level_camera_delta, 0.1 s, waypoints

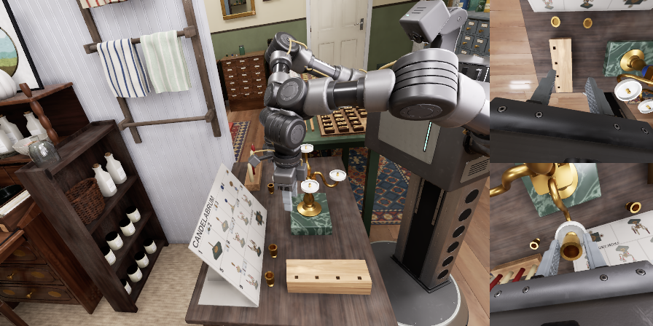R 44 549 822, 3 100 -1, -22 0 -98, 38. L 54 471 563, 0 100 1, 37 -1 93, 49. Base. Camera 780, -8 51 85, 99 15 0

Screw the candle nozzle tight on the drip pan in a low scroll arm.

R500500501500486499479 L500500500500501500500 B500500500
